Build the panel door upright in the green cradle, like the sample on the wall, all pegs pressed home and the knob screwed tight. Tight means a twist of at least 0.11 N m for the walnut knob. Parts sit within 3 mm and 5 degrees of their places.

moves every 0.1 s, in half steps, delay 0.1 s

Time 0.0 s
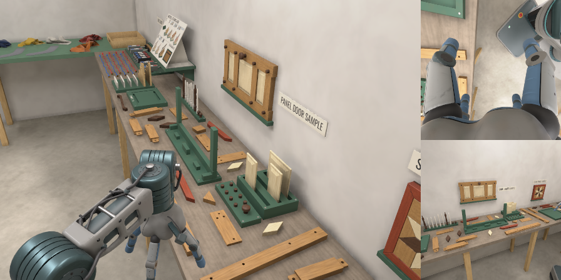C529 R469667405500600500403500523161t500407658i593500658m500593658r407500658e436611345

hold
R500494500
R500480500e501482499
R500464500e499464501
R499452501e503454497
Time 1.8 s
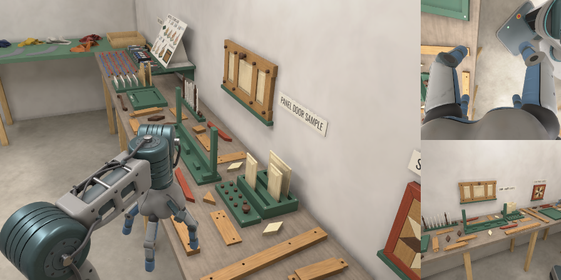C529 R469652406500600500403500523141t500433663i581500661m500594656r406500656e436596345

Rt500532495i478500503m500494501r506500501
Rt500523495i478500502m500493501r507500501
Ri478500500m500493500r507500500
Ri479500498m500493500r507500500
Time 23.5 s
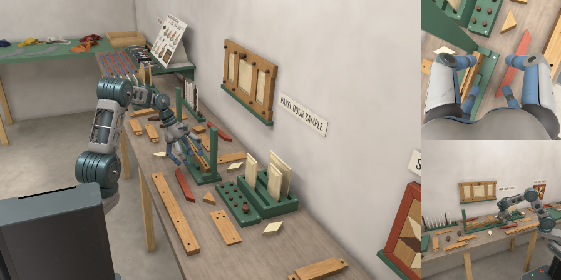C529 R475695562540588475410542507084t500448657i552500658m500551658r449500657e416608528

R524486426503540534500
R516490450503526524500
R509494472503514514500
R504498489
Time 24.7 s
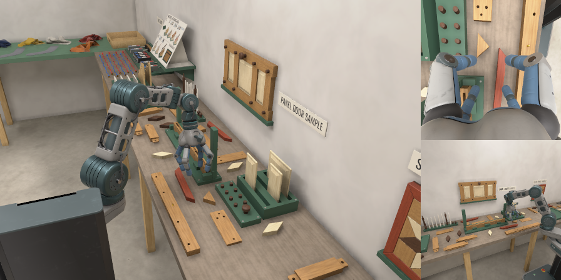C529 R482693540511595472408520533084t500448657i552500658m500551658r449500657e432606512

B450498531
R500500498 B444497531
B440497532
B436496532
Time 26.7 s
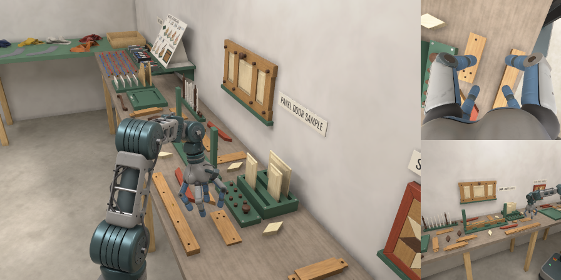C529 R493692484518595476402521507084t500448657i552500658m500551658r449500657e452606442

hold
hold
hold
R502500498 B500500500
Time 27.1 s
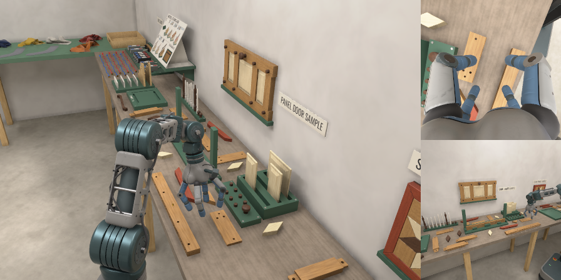C529 R492692484518595476402521507084t500448657i552500658m500551658r449500657e452606442

R516500495500504502500
R537502489502510506500
R560504480501516510500
R578502474503522512500
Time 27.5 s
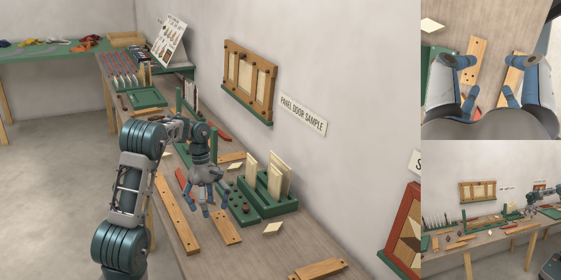C529 R497693483514596475402518511084t500448657i552500658m500551658r449500657e455606442

R597502467505524514500
R609502460507524515500
R614502456507522515500
R612502454509518513500
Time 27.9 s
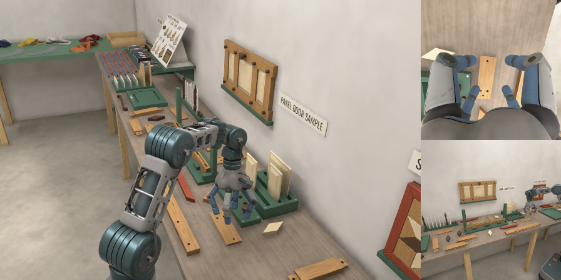C529 R518693475500597477405507529084t500448657i552500658m500551658r449500657e471610440

R612500452509514509500
R612498450512512507500
R610500450512510505500
R608500448512508501500
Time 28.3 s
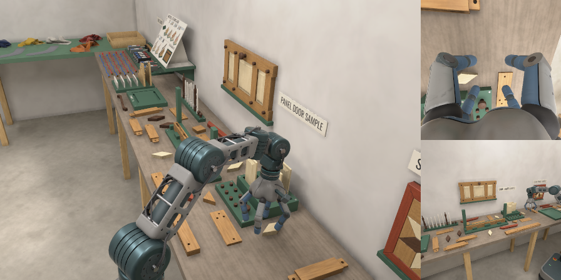C529 R542694465491598485408498539084t500448657i552500658m500551658r449500657e490615434

R606498448512504499500
R606498446510502497500
R607502442511500493500
R605506442511500491500
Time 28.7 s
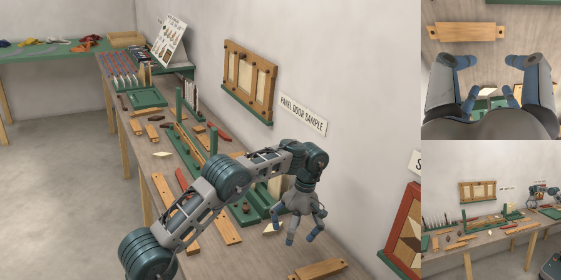C529 R565694454491599492409495541084t500448657i552500658m500551658r449500657e506623426

R598512445511498489500
R588524450509498489500
R563540465507500490500
R535548483
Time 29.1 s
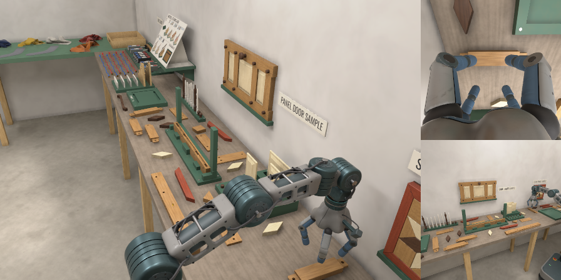C529 R585698442498600499408499540084t500448657i552500658m500551658r449500657e519632416

R514548495
R504540500
R500524500
hold
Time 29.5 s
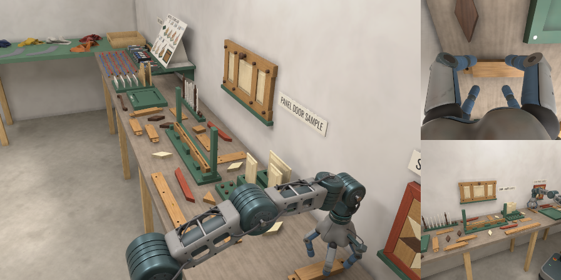C529 R588707441499600500408500540084t500448657i552500658m500551658r449500657e522637414

hold
hold
R498512502
R496526502e493506508
R498530500
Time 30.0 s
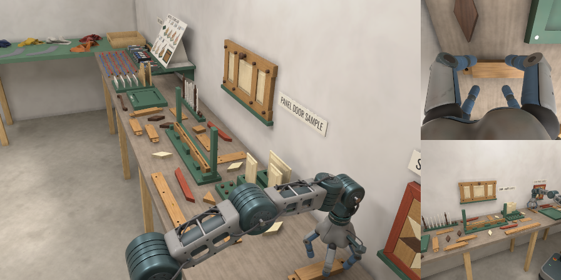C529 R588708441500600500408500540084t500448657i552500658m500551658r449500657e521637414

R498528500
R500526500
R500524500
R500514502
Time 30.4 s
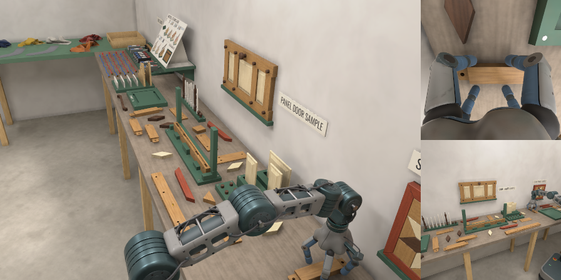C529 R588715441500600500409500540084t500448657i552500658m500551658r449500657e521639415

hold
hold
Rt500505500i495500500m500495500r505500500
R498500500
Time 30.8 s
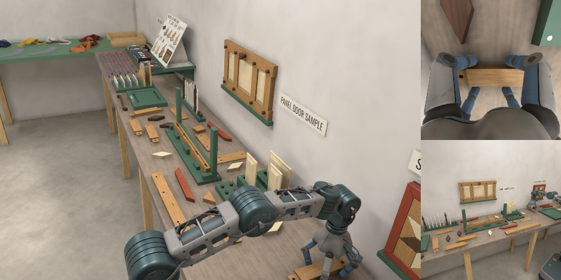C529 R588717441500600500409500540084t500448657i552500658m500551658r449500657e522640416

Ri495500500m500495500r505500500
Rt500505500i494500500m500495500r505500500
Rt500505500i494500500m500495500r505500500
Ri494500500m500495500r505500500
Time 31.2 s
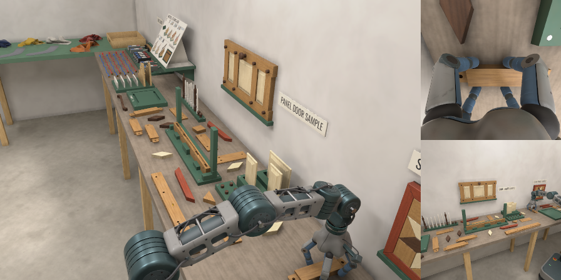C529 R588717441500600500408500540072t500455657i546500658m500545658r454500657e521639416

Rt500505500i494500500m500495500r505500500
Rt500506498i489500497m500489497r511500497
Rt500520493i469500487m500469488r531500488
Rt500531486i452500474m500452474r548500475
R500496500t500533485i450500471m500450471r550500472
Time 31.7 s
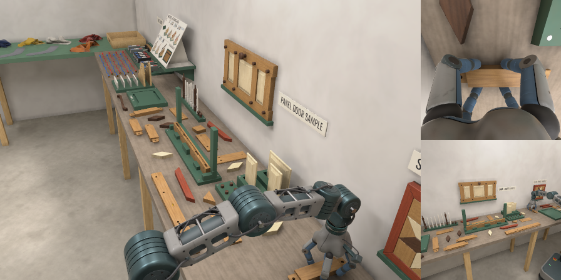C529 R588717441500600500408500540062t500460656i540500657m500540657r460500657e521640416

R500484500m500452472r547500473
R500468500i451500471m500453473
R500458500
R498454500
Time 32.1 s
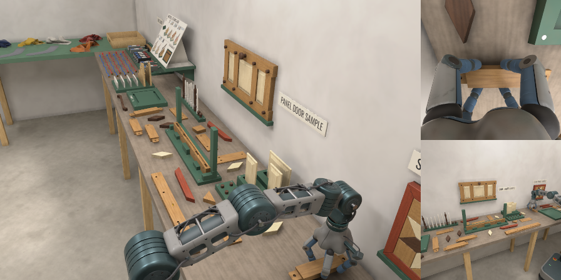C529 R588712441500600500409500540060t500460656i540500657m500539656r461500656e521638415

R494448506500504498500
R489436513502512494500
R478422530505522490500
R469412544507532488500
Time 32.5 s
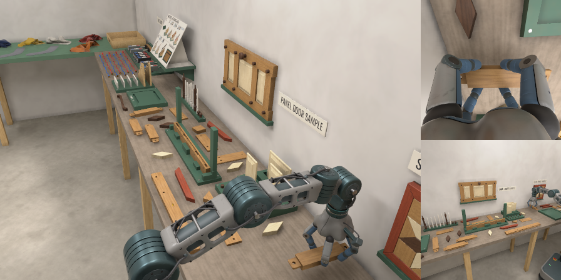C529 R586700443503600501411502546060t500460656i540500657m500539656r461500656e518633416

R462410559511540485500
R459414567515546483500
R458418577522550480500
R462422581526550478500
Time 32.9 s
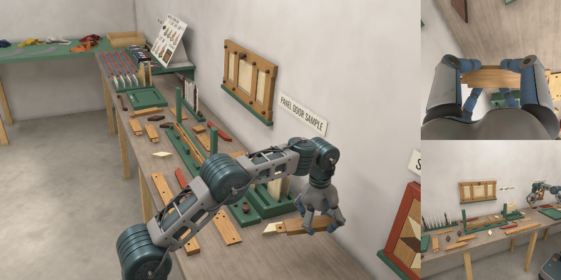C529 R579681456517598508431506572060t500460656i540500657m500539656r461500656e505619420

R464424584532546476500
R468424584538542475500
R470424584542540475500
R470426586546536477500
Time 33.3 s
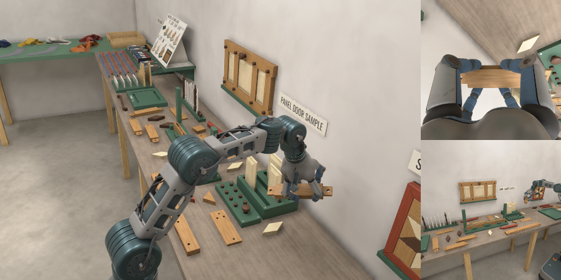C529 R572665475539589523459495591060t500460656i540500657m500539656r461500656e486609424

R470426586552532478500
R468428582556528480500
R471434570553524484500
R475442560547518489500
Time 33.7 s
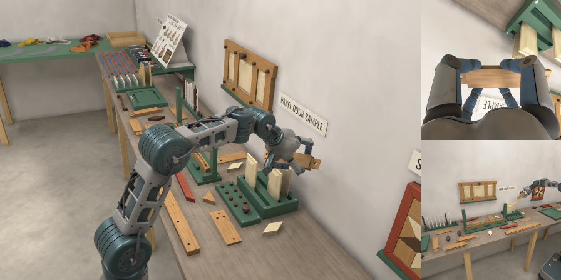C529 R566648494559568542478464590059t500460656i540500657m500539656r461500656e470603425

R480456547537512493500
R486470531527508494500
R493484516514504495500
hold
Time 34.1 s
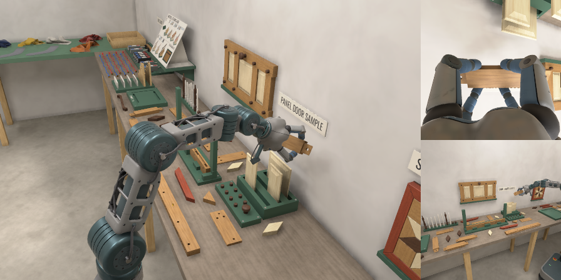C529 R562640503567553552483443581059t500460656i540500657m500539656r461500656e462601425

R500500498
Ri451499471m501453473r546499474
Ri451499471m501453473r546499474
Ri451499471m501453473r546499474 B504500500
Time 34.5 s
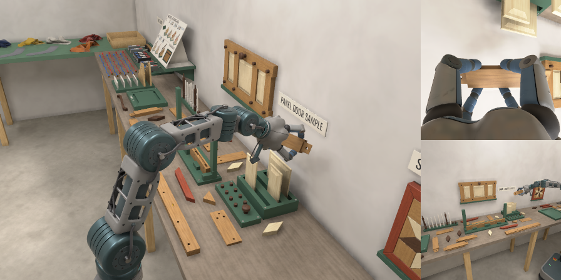C529 R562639503567552552483443580059t500460656i540500657m500539656r461500656e461601425

Ri451499471m501453473r546499474 B510500500
Ri451499471m501453473r546499474 B518500500
Ri451499471m501453473r546498474 B525500501
Ri451498471m501453473r546498474 B532500501
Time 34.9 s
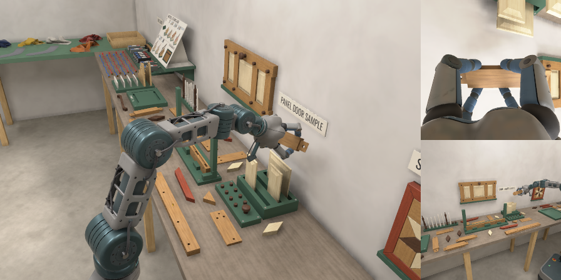C529 R560639507567553552483443580059t500460656i540500657m500539656r461500656e459601428

Ri451498471m502453473r546498474 B538500501
Ri451498471m502453473r546498474 B544500501
Ri451498471m502453473r546498474 B550500501
Ri451498471m502453473r546498474 B555500500
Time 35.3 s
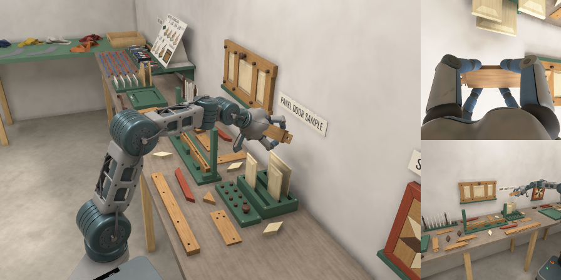C529 R549639522567553552483443580059t500460656i540500657m500539656r461500656e449601442

Ri451498471m502453473r546498474 B559500500
Ri451498471m502453473r546498474 B562500500
Ri451498470m502453473r546498473 B565500499
Ri451498470m502453473r546498473 B568500499
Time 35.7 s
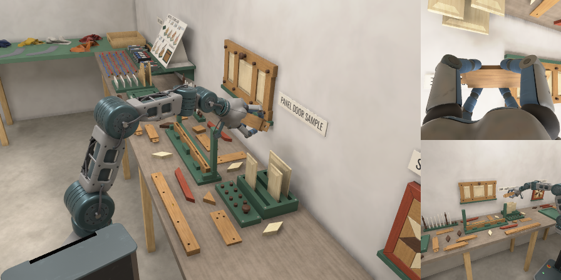C529 R532639543567553552483443580059t500460656i540500657m500539656r461500656e433601463

Ri451498471m502453473r546498474 B569500499
Ri451498471m502453473r546498474 B569500499
Ri451498471m502453473r546498474 B569500499
Ri451498471m502453473r546498474 B568500499
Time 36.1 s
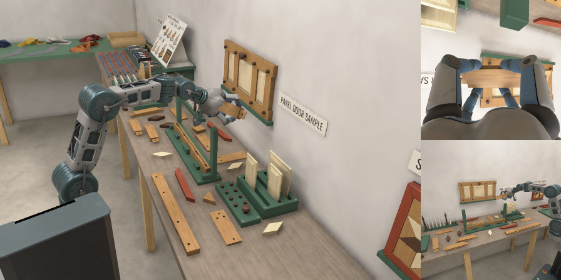C529 R514639568568553552483443580059t500460656i540500657m500539656r461500656e415601488

Ri451498471m502454473r546498474 B566500499
Ri451498471m502454473r546498474 B564500499
Ri451498471m502454473r546498474 B561500499
Ri451498471m502454474r546498474 B556500499
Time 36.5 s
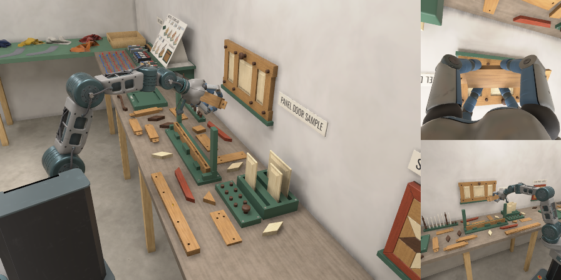C529 R497639591568553551483443581059t500460656i540500657m500539656r461500656e397601512

Ri451498471m502454474r546498474 B551500499
Ri451498471m502454474r546498474 B547500499
Ri451498471m502454474r546498474 B541500499
Ri451498471m502454474r546498474 B534500499
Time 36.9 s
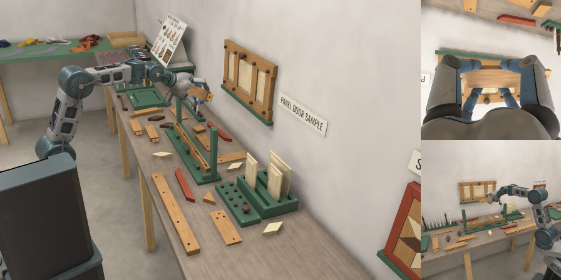C529 R484640609568553551483443581060t500460656i540500657m500539656r461500656e383601531

Ri451498471m502454474r546498474 B528500499
Ri451498471m502454474r546498474 B521500500
Ri451498471m502454474r546498474 B514500500
Ri451498471m502454474r546498474 B506500500
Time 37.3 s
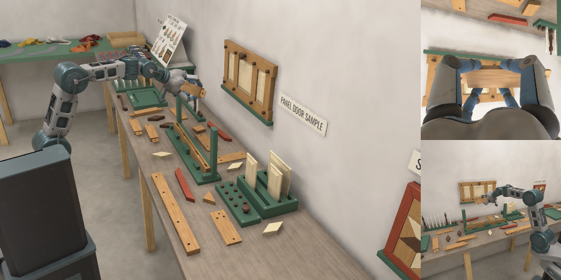C529 R477640619568553551483443581060t500460656i540500657m500539656r461500656e376601541

Ri451498470m502454473r546498474 B504500499
Ri451498470m502454473r546497474 B508500499
Ri451498471m502454474r546497474 B515500499
Ri451498471m502454474r546497474 B523500500
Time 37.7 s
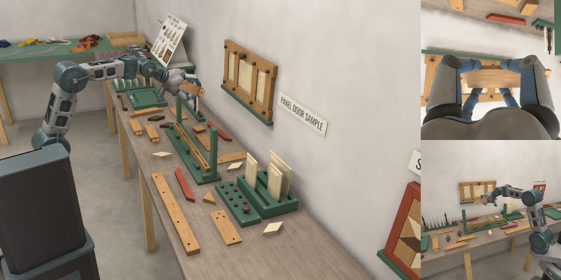C529 R476639621568553551484443581059t500460656i540500657m500539656r461500656e374601544

Ri451498470m502454474r546497474 B531500501
Ri451497470m502454474r546497474 B537500501
Ri451497470m502454474r546497474 B543500501
Ri451497470m503454474r546497474 B549500501
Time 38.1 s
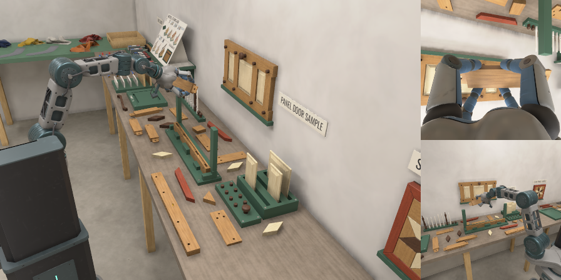C529 R467639633568553551484443581059t500460656i540500657m500539656r461500656e366601554

Ri451497470m503454474r546497474 B554500501
Ri451497470m503454474r546497474 B558500501
Ri451497470m503454474r546497474 B562500501
Ri451497470m503454474r546497474 B565500501
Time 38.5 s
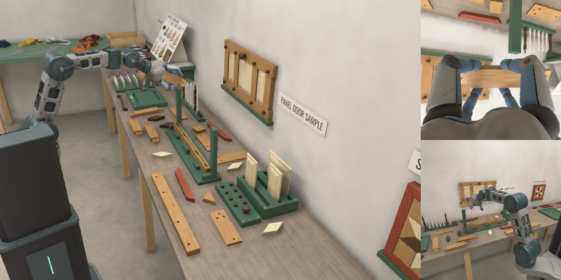C529 R452639653568553551483443580059t500460656i540500657m500539656r461500656e352601573

Ri451497470m503454474r546497474 B567500501
Ri451497470m503454474r545497474 B568500500
Ri451497470m503454474r545497474 B569500500
Ri451497470m503454474r545497474 B569500500
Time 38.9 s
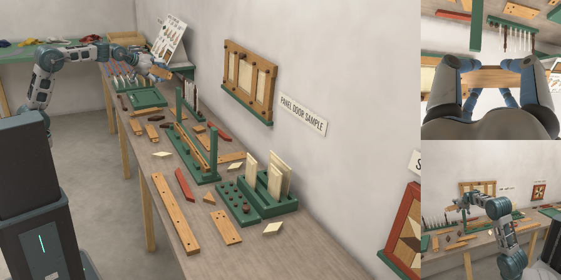C529 R433639678568553551483443580059t500460656i540500657m500539656r461500656e334601598

Ri451497470m503454474r545497474 B568500501
Ri451497470m503454474r545497474 B566500501
Ri451497470m503454474r545497474 B563500501
Ri451497470m503454474r545497474 B560500500
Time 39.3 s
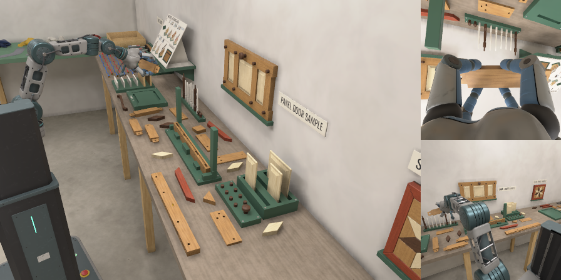C529 R415640702568553551483443580059t500460656i540500657m500539656r461500656e315601622

Ri451497470m503454474r545497474 B556500500
Ri451497470m503454474r545497474 B551500500
Ri451497470m503454474r545497475 B545500500
Ri451497470m503454474r545497475 B539500500
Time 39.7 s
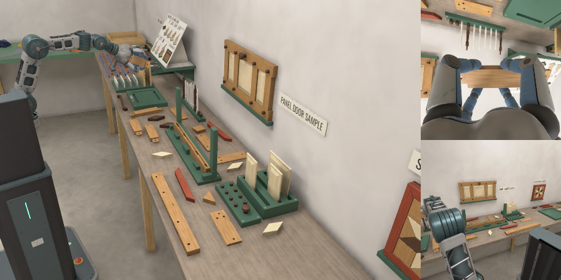C529 R400640722568553551483443581059t500460656i540500657m500539656r461500656e300601643

Ri451497470m503455474r545497475 B533500501
Ri451497470m503455474r545497474 B527500501
Ri451497470m503455474r545497474 B519500500
Ri451497470m503455474r545497475 B511500500
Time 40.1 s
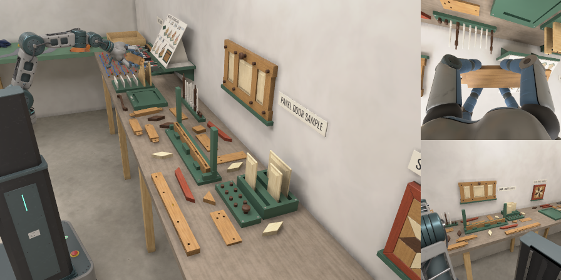C529 R391640734568553551483443581060t500460656i540500657m500539656r461500656e291601655

Ri451497470m503455474r545497475 B504500499
Ri451497470m503455474r545497475 B495500492
Ri451497470m503455475r545497475 B485500478
R504498494i451497470m503455475r545497475 B475501462
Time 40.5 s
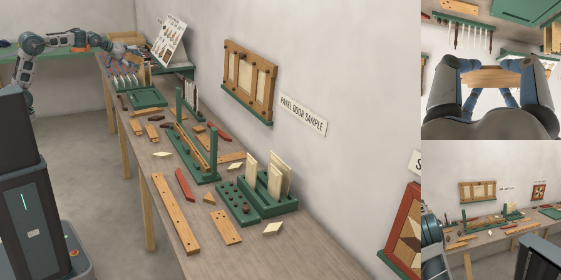C529 R393640733568553551484443581060t500460656i540500657m500539656r461500656e290601657

R506498494i451497470m503455475r545497475 B466502449
R504498494i451497470m503455475r545497475 B458503440
R502498496i451497470m503455475r545497475 B453503435
R502498496502500500500i451497470m503455475r545497475 B450503432
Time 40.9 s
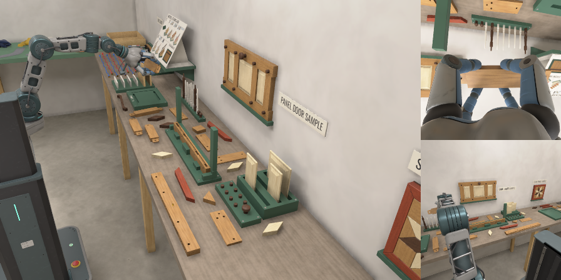C529 R425639695576553538498443582060t500460656i540500657m500539656r461500656e308601640

Ri451497470m503455475r545497475 B450503431
Ri451497470m503455475r545497475 B452503433
Ri451497470m503455475r545497475 B455503438
Ri451497470m503455475r545497475 B461502447
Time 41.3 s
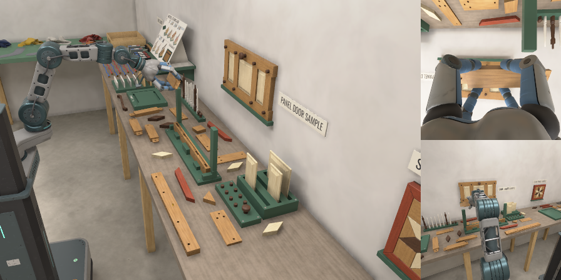C529 R455639639582552522515443580060t500460656i540500657m500539656r461500656e330601611

Ri451497470m503455475r545496475 B469502458
R496500506i451497470m503455475r545496475 B478501471
R496500506i451497470m503455475r545496475 B488501486
R495498509i451497470m503455475r545496475
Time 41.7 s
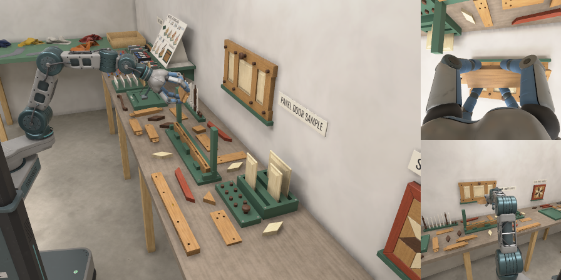C529 R467640606584552512525442578060t500460656i540500657m500539656r461500656e340601590

Ri451497470m503455475r545496475
R499500503i451497470m503455475r545496475
Ri451497470m503455475r545496475
Ri451497470m503455475r545496475
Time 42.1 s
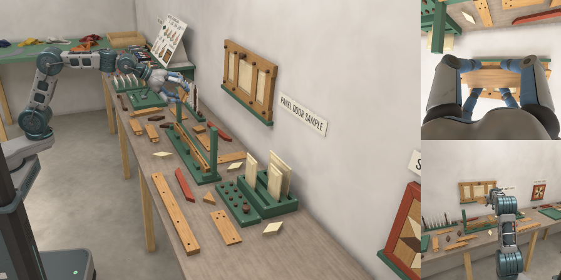C529 R466639607584552512525443578060t500460656i540500657m500539656r461500656e340601589

Ri451497470m503455475r545496475
Ri451496470m503455475r545496475
Ri451496470m504455475r545496475
Ri451496470m504455475r545496475
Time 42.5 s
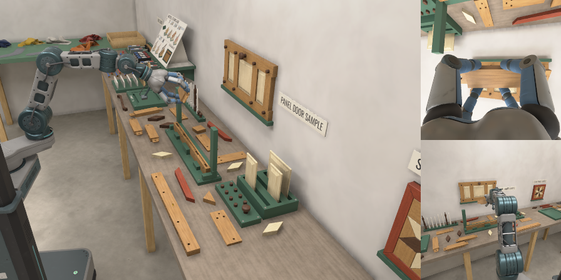C529 R466639606584552512525443578060t500460656i540500657m500539656r461500656e340601589

Ri451496470m504455475r545496475
Ri451496470m504455475r544496475 B500500500 E498500
Ri451496470m504455475r544496475 E482498
Ri451496470m504455475r544496475 E456496
Ri451496470m504455475r544496475 E434493
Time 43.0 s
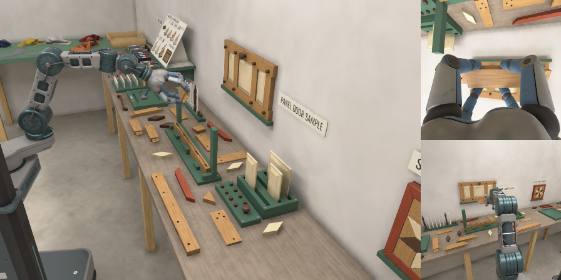C529 R466639606584552512525443578060t500460656i540500657m500539656r461500656e340601589

Ri451496469m504455475r544496475 E430493
Ri451496469m504455475r544496475 E448495
Ri451496469m504455475r544496475
Ri451496470m504455475r544496475
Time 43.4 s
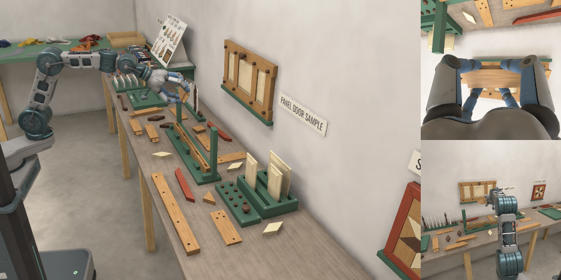C529 R466639606584552512525443578059t500460656i540500657m500539656r461500656e340601589

Ri451496470m504455475r544496475
Ri451496470m504456476r544496476
Ri451496470m504456476r544496476
Ri451496470m504456476r544496476
Ri451496470m504456476r544496476
R499508513507502499500i451496470m504456476r544496476
R497520528518506496500i451496470m504456476r544496476
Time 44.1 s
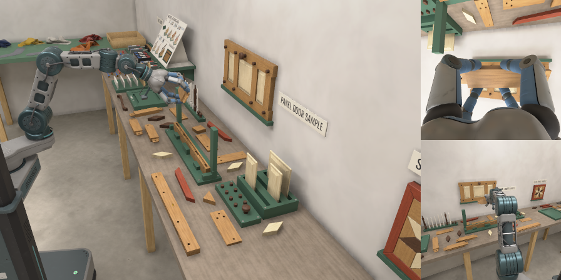C529 R466639606584552512525443578060t500460656i540500657m500539656r461500656e340601589

R494534548533510496500i451496470m504456476r544496476
R491546565544512493500i451496470m504456476r544496476
R487558581557514492500i451496470m504456476r544496476
R480566593568514492500i451496470m504456476r544496476
